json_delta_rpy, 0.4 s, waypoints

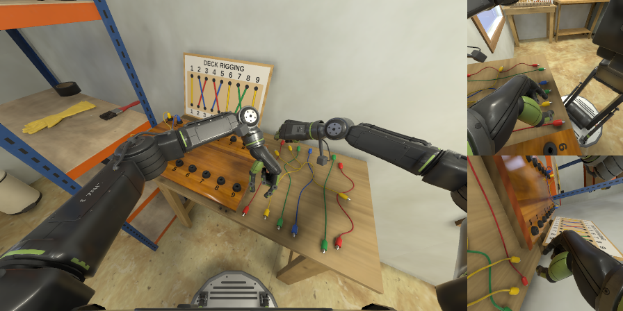R 611 -208 98, 61 2 -79, 17 97 15, 15, tips 15 25 124, 15 68 125, 6 43 74, -10 40 66, -21 39 60. L 357 -83 108, -50 25 -83, 37 93 6, 15, tips 15 -26 124, 15 -68 126, 6 -43 74, -10 -40 66, -21 -39 59. Base. Head 0 46. Camera 105 -2 526, 69 0 -72, 0 -100 0

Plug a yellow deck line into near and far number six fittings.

{"right": {"position": {"x": 37.3, "y": -72.6, "z": -55.6}, "rotation": {"roll": -9.6, "pitch": -6.0, "yaw": 10.0}, "thumb": {"thumb_x": -0.1, "thumb_y": 0.1, "thumb_z": 0.0}, "index": {"index_x": -0.2, "index_y": 0.1, "index_z": -0.1}, "middle": {"middle_x": -0.1, "middle_y": 0.1, "middle_z": 0.3}, "ring": {"ring_x": -0.1, "ring_y": -0.2, "ring_z": -0.3}, "little": {"little_x": -0.4, "little_y": 0.0, "little_z": -0.6}}, "left": {"position": {"x": -7.4, "y": -24.6, "z": -57.1}, "rotation": {"roll": 0.4, "pitch": 9.5, "yaw": -3.7}, "thumb": {"thumb_x": -0.1, "thumb_y": 0.0, "thumb_z": 0.4}, "index": {"index_x": -0.1, "index_y": 0.1, "index_z": 0.0}, "middle": {"middle_x": -0.1, "middle_y": 0.3, "middle_z": -0.3}, "ring": {"ring_x": -0.1, "ring_y": 0.0, "ring_z": 0.2}, "little": {"little_x": 0.3, "little_y": 0.0, "little_z": 0.0}}, "base": {"forward": 0.1, "left": 0.2, "turn_left": 0.0}}
